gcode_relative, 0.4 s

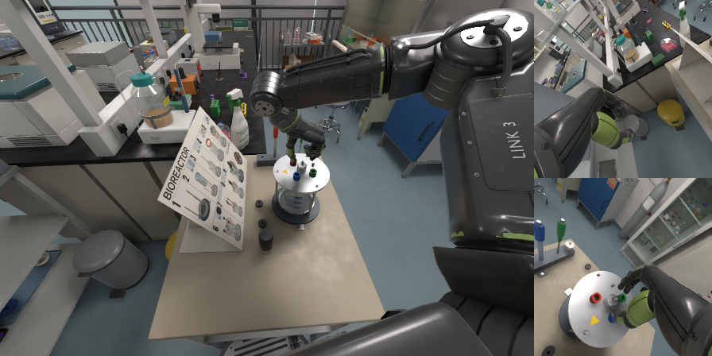R 483 -227 230, -3 -3 -100, 6 -100 2, 38, tips 15 20 124, 24 73 126, 7 73 125, -10 40 66, -22 39 59. L 424 387 425, 0 1 -100, -100 0 0, 32, tips 15 -23 124, 21 -71 125, 4 -70 125, -12 -71 121, -27 -72 109. Base. Head -15 46. Camera 101 -19 582, 67 -18 -72, -26 -97 0

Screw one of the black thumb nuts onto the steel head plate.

T1 G91 G1 X-23.2 Y63.4 Z-3.9 A-0.2 B-0.6 C2.7 S38.1
T2 G91 G1 X0.1 Y0.2 Z-0.1 A0.0 B0.0 C0.0 S32.0
